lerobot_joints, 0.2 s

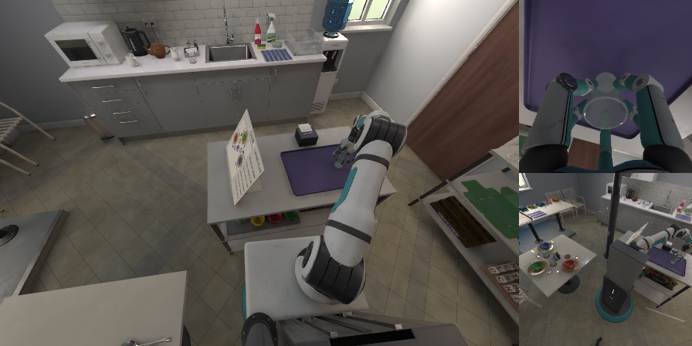R joints 32 60 64 0 56 -9, 638 -367 173, 0 0 -100, 92 -40 0, 48, tips 0 -32 147, 31 -11 146, 19 26 147, -19 26 146, -30 -10 146. Torso joints 751. Base. Head -5 54. Camera 17 178 947, 58 -5 -81, -9 -100 0
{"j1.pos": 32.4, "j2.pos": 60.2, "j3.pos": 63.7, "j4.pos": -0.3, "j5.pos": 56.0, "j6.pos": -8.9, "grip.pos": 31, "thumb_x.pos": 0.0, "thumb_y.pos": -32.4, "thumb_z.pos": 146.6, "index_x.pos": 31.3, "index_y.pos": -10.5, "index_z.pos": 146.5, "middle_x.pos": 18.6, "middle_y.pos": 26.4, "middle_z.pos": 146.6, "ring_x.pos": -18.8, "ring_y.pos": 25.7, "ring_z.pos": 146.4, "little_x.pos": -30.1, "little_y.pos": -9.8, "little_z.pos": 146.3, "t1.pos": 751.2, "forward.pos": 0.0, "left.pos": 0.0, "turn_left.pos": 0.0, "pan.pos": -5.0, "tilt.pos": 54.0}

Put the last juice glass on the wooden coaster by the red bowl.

{"j1.pos": 32.4, "j2.pos": 57.4, "j3.pos": 64.2, "j4.pos": -0.2, "j5.pos": 58.2, "j6.pos": -9.0, "grip.pos": 21, "thumb_x.pos": 0.0, "thumb_y.pos": -21.1, "thumb_z.pos": 142.1, "index_x.pos": 16.4, "index_y.pos": -5.7, "index_z.pos": 140.4, "middle_x.pos": 10.2, "middle_y.pos": 13.1, "middle_z.pos": 140.3, "ring_x.pos": -10.2, "ring_y.pos": 13.5, "ring_z.pos": 140.1, "little_x.pos": -16.7, "little_y.pos": -5.2, "little_z.pos": 140.8, "t1.pos": 751.4, "forward.pos": 0.0, "left.pos": 0.0, "turn_left.pos": 0.0, "pan.pos": -5.0, "tilt.pos": 54.0}
